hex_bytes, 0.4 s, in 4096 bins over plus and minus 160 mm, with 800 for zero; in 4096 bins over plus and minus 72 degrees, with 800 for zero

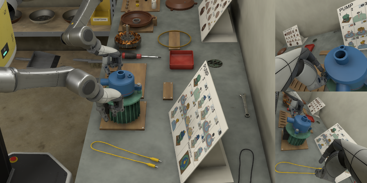R -140 1021 1251, 0 100 0, 75 0 66, 9, tips 16 32 134, 17 69 136, 7 47 81, -11 44 71. L -144 1073 1596, 6 99 -11, -82 -1 -57, 6, tips 16 -35 134, 17 -68 135, 7 -47 77, -11 -43 68. Base. Camera 1246, -2 59 81, 100 4 0

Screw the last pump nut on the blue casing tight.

800800800800800800E948008008008008008008008008008008008007F28077FE83A7FD654FFF83E61E7218589CE71B8048067C48008027C4800800800
